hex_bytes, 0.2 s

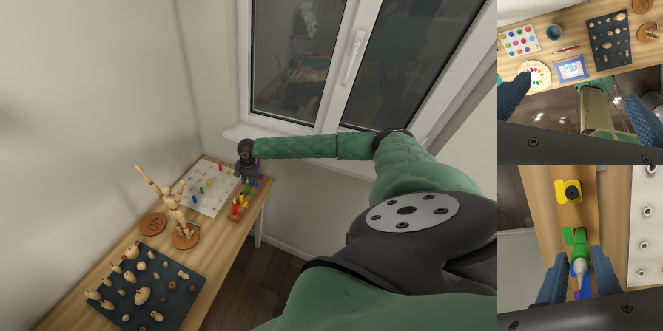R -1 757 668, 0 100 0, -95 0 32, 28. L -547 102 135, 0 100 0, 80 0 60, 110. Base. Head -37 43. Camera 1652, 0 69 72, 100 0 0

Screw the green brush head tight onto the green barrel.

8068008018058014BCBFB800800800800800800000800800800800800
